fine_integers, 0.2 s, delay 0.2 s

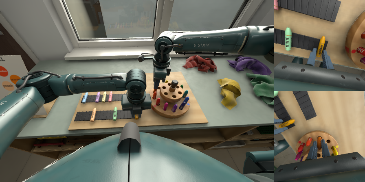R 462 -118 100, 0 1 -100, 99 -16 0, 14. L 341 -13 38, 0 0 -100, 1 -100 0, 21. Base. Head -3 49. Camera 108 -4 466, 66 -3 -75, -5 -100 0
46241,-11761,9993,-23843,-20285,-89,1446,34077,-1339,3842,-31407,-216,-48,2145,0,0,0,-507,8496

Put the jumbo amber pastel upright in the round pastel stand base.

46245,-11757,7685,-23843,-20288,-109,909,34105,-1323,3196,-31408,-228,-63,1211,-7,6,0,-511,8496
